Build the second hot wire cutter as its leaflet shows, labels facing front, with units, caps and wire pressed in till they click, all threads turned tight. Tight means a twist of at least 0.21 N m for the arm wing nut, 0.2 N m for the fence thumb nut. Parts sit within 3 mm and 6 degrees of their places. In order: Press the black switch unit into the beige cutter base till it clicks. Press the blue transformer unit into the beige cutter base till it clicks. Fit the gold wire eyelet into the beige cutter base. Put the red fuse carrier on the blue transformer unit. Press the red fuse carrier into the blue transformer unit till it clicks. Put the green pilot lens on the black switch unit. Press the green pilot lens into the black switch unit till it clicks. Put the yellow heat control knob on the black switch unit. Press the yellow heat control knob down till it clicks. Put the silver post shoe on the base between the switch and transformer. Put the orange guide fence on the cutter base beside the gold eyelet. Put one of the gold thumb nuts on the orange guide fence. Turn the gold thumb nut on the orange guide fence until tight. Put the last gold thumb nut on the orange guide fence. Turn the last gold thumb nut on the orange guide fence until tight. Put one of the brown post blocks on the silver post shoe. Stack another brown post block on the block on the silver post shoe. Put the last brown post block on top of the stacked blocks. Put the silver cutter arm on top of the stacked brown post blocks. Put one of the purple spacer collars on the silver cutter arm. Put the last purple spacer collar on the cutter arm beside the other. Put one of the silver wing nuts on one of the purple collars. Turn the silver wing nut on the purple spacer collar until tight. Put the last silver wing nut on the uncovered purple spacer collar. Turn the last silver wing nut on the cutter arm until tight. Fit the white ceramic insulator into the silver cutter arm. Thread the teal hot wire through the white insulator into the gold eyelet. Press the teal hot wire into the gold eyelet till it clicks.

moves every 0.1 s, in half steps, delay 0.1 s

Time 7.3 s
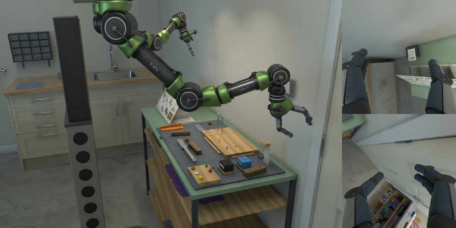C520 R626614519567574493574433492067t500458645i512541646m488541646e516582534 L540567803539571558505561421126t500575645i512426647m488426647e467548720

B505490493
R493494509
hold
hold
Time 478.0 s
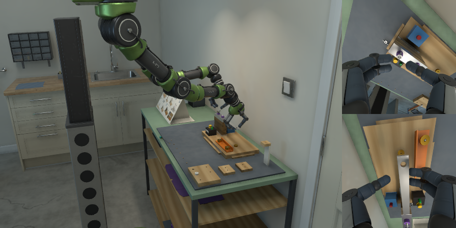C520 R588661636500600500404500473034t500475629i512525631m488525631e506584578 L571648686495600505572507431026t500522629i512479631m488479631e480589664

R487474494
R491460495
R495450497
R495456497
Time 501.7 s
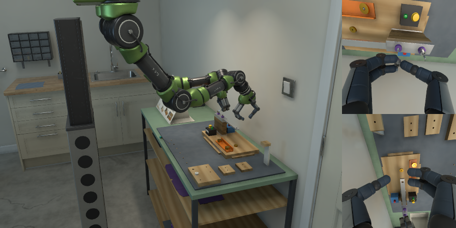C520 R595638610500600500404500472032t500475629i512524630m488524630e505593559 L577647673520598506473500596004t500511629i512489630m488489630e484591642

L487524496492500501500
L491516495
L493510497
L498506498
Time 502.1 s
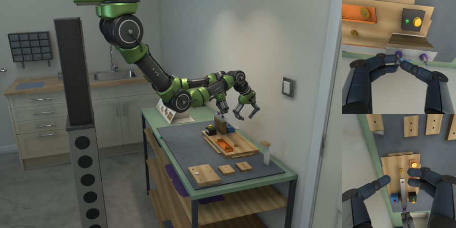C520 R595638610500600500404500472032t500475629i512524630m488524630e505593559 L575651673519598501473504596004t500511629i512489630m488489630e483592643

L498508498
L498510498
L498510498
hold
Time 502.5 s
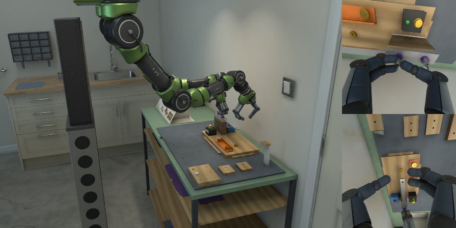C520 R595638610500600500404500472032t500475629i512524630m488524630e505593559 L575653672519598501473504596004t500511629i512489630m488490630e483592643

hold
L498500498
hold
hold
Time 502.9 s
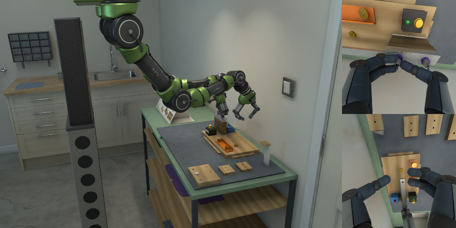C520 R595638610500600500404500472032t500475629i512524630m488524630e505593559 L575654673519598501473504596004t500511629i512489630m488490630e483592643

L498498498t500496498i500503498
L496500499500502498500t500497499
L496500499500518498500
L498500500500538500500
L498500500500552500500t500496498
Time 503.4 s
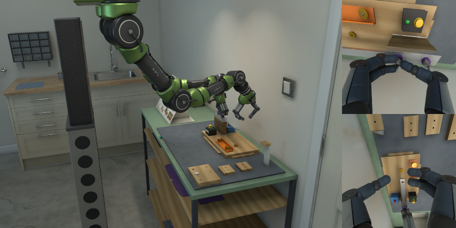C520 R595638610500600500404500472032t500475629i512524630m488524630e505593559 L576654673520598500475505597004t500511629i512490630m488490630e483592643

L496500501500558500500m500503499
L498498500500558500500t500495497i500504498
L498498500500554500500t500496498i500503498
L498498500502538500500t500499499i500501499m500501499
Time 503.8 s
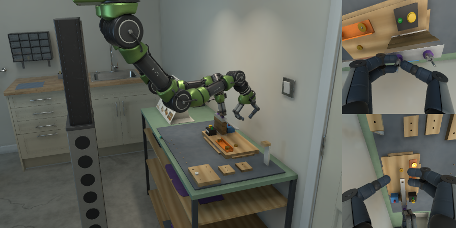C520 R595638610500600500404500472032t500475629i512524630m488524630e505593559 L576654672518598494508505600004t500511629i512489630m488490630e478595644

Lt500501500i500499500m500499500
Lt500503500i500498500m500498500
L496500499500502498500t500504500i500497500m500496500
Lt500505500i500496500m500495500
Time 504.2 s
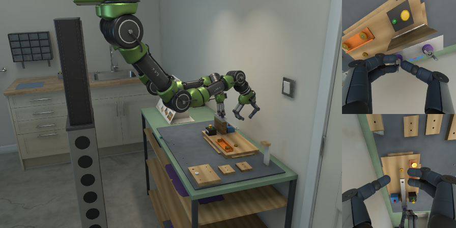C520 R595638610500600500404500472032t500475629i512524630m488524630e505593559 L576654672517598492524504597007t500512629i512487630m488489630e476597644

Lt500511500i500490500m500487500
Lm500490500
hold
hold
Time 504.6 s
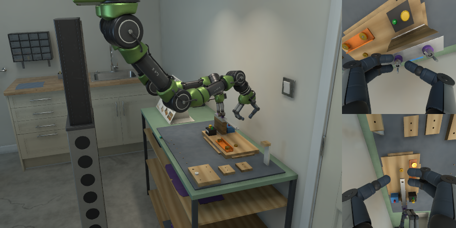C520 R595638610500600500404500472032t500475629i512524630m488524630e505593559 L575654673518598491524504597024t500521629i512480630m488479630e476597644

hold
hold
L499490490509500521500
L501484482517498536500
